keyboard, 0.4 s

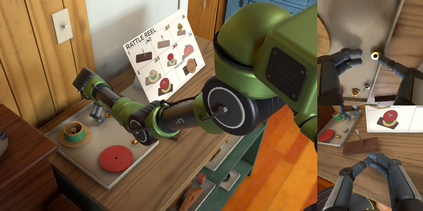R 217 837 962, -80 57 19, 31 13 94, 0, tips 0 -3 145, 12 5 147, -12 5 146. L -205 923 966, 0 100 0, 56 0 83, 32, tips 0 25 130, 12 -24 131, -12 -24 131. Base. Camera 941, 0 67 75, 100 0 0

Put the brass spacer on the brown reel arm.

L> a3 f1 s4 x1
